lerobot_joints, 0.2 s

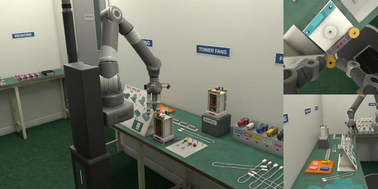R joints -55 24 -51 135 22 40 107, 427 57 233, 0 -1 -100, -74 -67 1, 16, tips 0 -21 176, 30 95 177, 0 19 178, -30 97 176. Torso joints 865. Base. Camera -709 -1259 881, 59 75 -31, 78 -63 -4
{"j1.pos": -55.2, "j2.pos": 23.6, "j3.pos": -50.6, "j4.pos": 134.6, "j5.pos": 22.1, "j6.pos": 39.8, "j7.pos": 107.1, "grip.pos": 11, "thumb_x.pos": 0.0, "thumb_y.pos": -20.8, "thumb_z.pos": 175.7, "index_x.pos": 30.3, "index_y.pos": 95.0, "index_z.pos": 176.6, "middle_x.pos": 0.0, "middle_y.pos": 18.7, "middle_z.pos": 177.7, "ring_x.pos": -30.3, "ring_y.pos": 97.0, "ring_z.pos": 175.8, "t1.pos": 864.9, "forward.pos": 0.0, "left.pos": 0.0, "turn_left.pos": 0.0}

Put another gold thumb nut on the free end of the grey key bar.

{"j1.pos": -54.4, "j2.pos": 24.2, "j3.pos": -49.6, "j4.pos": 134.7, "j5.pos": 23.3, "j6.pos": 39.1, "j7.pos": 106.5, "grip.pos": 1, "thumb_x.pos": 0.0, "thumb_y.pos": -12.2, "thumb_z.pos": 172.9, "index_x.pos": 30.3, "index_y.pos": 94.9, "index_z.pos": 176.7, "middle_x.pos": 0.0, "middle_y.pos": 6.2, "middle_z.pos": 173.4, "ring_x.pos": -30.3, "ring_y.pos": 96.5, "ring_z.pos": 176.1, "t1.pos": 864.9, "forward.pos": -0.2, "left.pos": 0.0, "turn_left.pos": 0.0}
